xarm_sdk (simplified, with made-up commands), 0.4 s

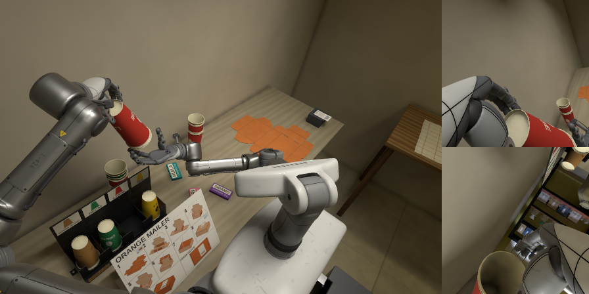R 622 -76 502, 14 44 89, 11 88 -46, 101, tips 9 -7 134, 25 110 135, 6 109 135, -11 109 132. L 627 11 676, 10 -37 -92, -69 64 -33, 57, tips 13 -15 134, 25 -88 136, 7 -89 135, -11 -45 62. Base. Camera 22 317 1164, 42 -60 -69, -74 -66 12
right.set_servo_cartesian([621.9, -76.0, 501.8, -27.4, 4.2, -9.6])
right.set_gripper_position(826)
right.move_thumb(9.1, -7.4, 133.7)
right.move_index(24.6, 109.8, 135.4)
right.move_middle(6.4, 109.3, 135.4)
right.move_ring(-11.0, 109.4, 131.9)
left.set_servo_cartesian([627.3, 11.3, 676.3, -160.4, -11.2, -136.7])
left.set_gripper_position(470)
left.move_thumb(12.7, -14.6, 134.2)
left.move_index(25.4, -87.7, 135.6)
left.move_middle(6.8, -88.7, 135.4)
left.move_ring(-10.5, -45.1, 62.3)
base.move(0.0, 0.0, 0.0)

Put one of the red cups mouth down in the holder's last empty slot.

right.set_servo_cartesian([621.9, -76.2, 501.5, -27.4, 4.2, -9.6])
right.set_gripper_position(834)
right.move_thumb(8.6, -8.2, 133.9)
right.move_index(24.5, 109.4, 135.5)
right.move_middle(6.3, 109.7, 135.3)
right.move_ring(-11.0, 109.6, 131.8)
left.set_servo_cartesian([614.4, 5.7, 679.7, -160.5, -11.2, -136.7])
left.set_gripper_position(344)
left.move_thumb(12.7, -21.5, 133.4)
left.move_index(25.2, -86.6, 135.5)
left.move_middle(6.8, -83.1, 134.5)
left.move_ring(-10.5, -44.3, 62.9)
